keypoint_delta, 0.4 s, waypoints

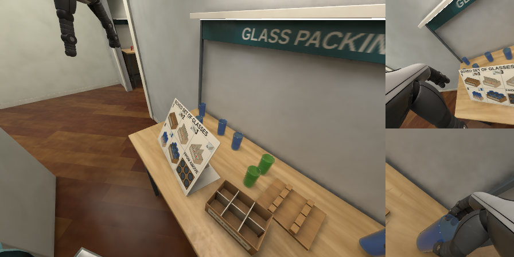R 587 502 108, 0 100 0, 86 0 51, 47, tips 15 14 124, 21 76 125, 4 77 125. L -215 45 350, 0 100 0, -28 0 -96, 96, tips 15 12 123, 21 -106 124, 4 -106 125. Base. Camera 618, 0 63 78, 100 0 0

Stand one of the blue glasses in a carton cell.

R458429517512501507487501493t501513498i500490499m500494499 L500500499499500500499499500 B500500500
